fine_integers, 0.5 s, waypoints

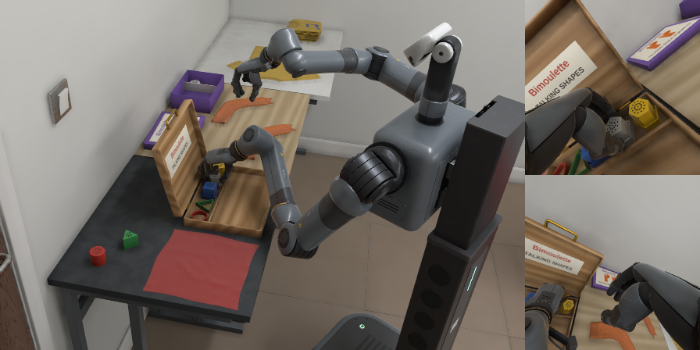R 609 41 300, 5 0 -100, 99 13 5, 27, tips 17 25 124, 25 69 125, 6 68 124, -13 41 67. L 630 156 41, 14 7 -99, -87 -48 -16, 33, tips 17 -20 123, 26 -73 125, 6 -67 125, -14 -43 56. Base. Camera -396 1210 1102, 50 -64 -58, -76 -65 5
60875,4109,30010,20462,23360,586,2713,1690,2495,12365,2549,6874,12492,560,6844,12448,-1313,4067,6714,62983,15580,4146,-25880,15325,-1357,3310,1652,-2002,12340,2586,-7255,12463,560,-6669,12456,-1358,-4301,5600,0,0,0

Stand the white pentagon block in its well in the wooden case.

60903,4110,30005,20463,23360,583,2686,1700,2540,12362,2515,6815,12491,560,6798,12445,-1317,4066,6724,63002,15585,4062,-25870,15340,-1381,4490,1646,-1601,12340,2610,-7711,12468,560,-7698,12463,-1358,-4201,6100,-1,1,1
